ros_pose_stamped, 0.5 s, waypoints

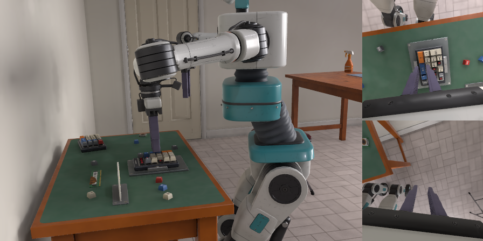R 327 -411 912, 0 0 -100, -9 -100 0, 33. L 345 178 836, -3 -1 -100, -33 94 0, 22. Base. Camera 71 1297 1181, 16 -96 -22, -99 -16 -4
right_pose: {position: {x: 0.3273, y: -0.4110, z: 0.9118}, orientation: {x: -0.999, y: 0.043, z: 0.002, w: 0.000}}
right_gripper: {position: 0.0330}
left_pose: {position: {x: 0.3453, y: 0.1775, z: 0.8360}, orientation: {x: 0.168, y: -0.986, z: 0.004, w: 0.018}}
left_gripper: {position: 0.0221}
base: {forward: 0.0000, left: 0.0000, turn_left: 0.000}

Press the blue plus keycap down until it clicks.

right_pose: {position: {x: 0.3273, y: -0.4109, z: 0.9118}, orientation: {x: -0.999, y: 0.043, z: 0.002, w: 0.000}}
left_pose: {position: {x: 0.3483, y: 0.1779, z: 0.8379}, orientation: {x: 0.169, y: -0.986, z: 0.000, w: 0.001}}
left_gripper: {position: 0.0001}
base: {forward: -0.0001, left: 0.0000, turn_left: 0.000}
